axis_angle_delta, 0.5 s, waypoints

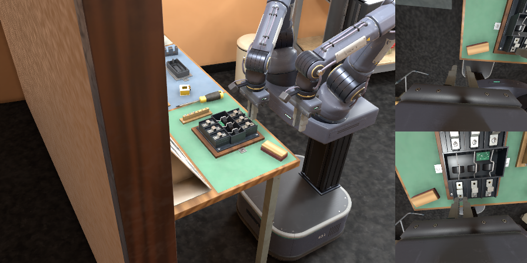R 384 95 951, 0 -1 -100, 2 -100 1, 8. L 340 290 1027, 0 0 -100, -1 -100 0, 20. Base. Camera 1146 1092 1915, -36 -67 -64, -88 48 0

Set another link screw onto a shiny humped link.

right position: -0.1 0.2 -1.2; rotation: 0.51 0.84 0.18 0.4; gripper: 0.0
left position: 0.0 -0.1 0.0
base: 0.0 0.0 0.0
